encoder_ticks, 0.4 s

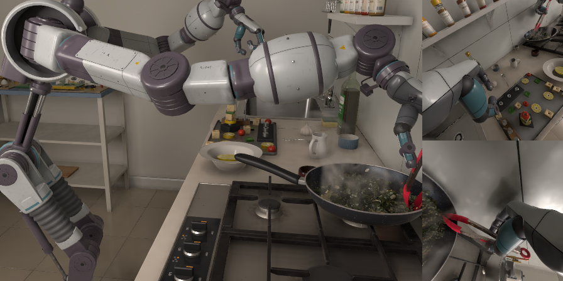R joints 95 46 -41 41 12 -72 0, 859 -838 209, -30 -57 -76, 89 -46 -1, 22, tips 23 33 153, 28 77 154, 5 73 151. L joints 92 40 -46 102 76 -84 21, 741 102 294, -9 -14 -99, -82 57 0, 7, tips 24 -38 133, 26 -78 135, 9 -54 93. Torso joints 490. Base. Camera 355 -1470 480, 14 94 -32, 99 -15 0
3134,2567,1581,2514,2179,1227,2053,22,23,33,153,28,77,154,5,73,151,3097,2502,1522,3210,2914,1087,2289,7,24,-38,133,26,-78,135,9,-54,93,490,0,0,2048

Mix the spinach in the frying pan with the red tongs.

3141,2557,1577,2492,2170,1249,2052,8,23,68,141,29,58,147,7,61,145,3096,2501,1522,3207,2915,1088,2286,7,24,-38,133,27,-78,135,9,-54,93,490,0,0,2048
